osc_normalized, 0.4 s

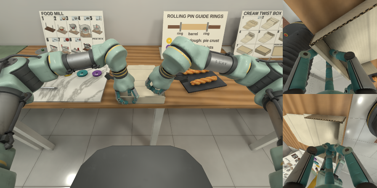R 511 -53 89, 38 22 -90, -83 51 -23, 0, tips 0 -6 147, 1 3 143, -8 1 148. L 499 54 29, 0 -17 -99, 100 -2 0, 18, tips 0 6 145, 17 -14 148, -18 -14 148. Base. Head 0 46. Camera 125 0 464, 68 0 -73, 0 -100 0

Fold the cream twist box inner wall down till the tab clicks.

[0.000, 0.000, 0.000, 0.000, 0.000, 0.000, 0.51, 0.000, 0.000, 0.000, 0.000, 0.000, 0.000, 0.000, 0.000, 0.000, 0.000, 0.000, 0.000, 0.000, -0.013, 0.001, 0.97, 0.000, -0.015, -0.006, -0.020, 0.055, -0.024, 0.015, 0.057, -0.029, 0.000, 0.000, 0.000, 0.000, 0.000]
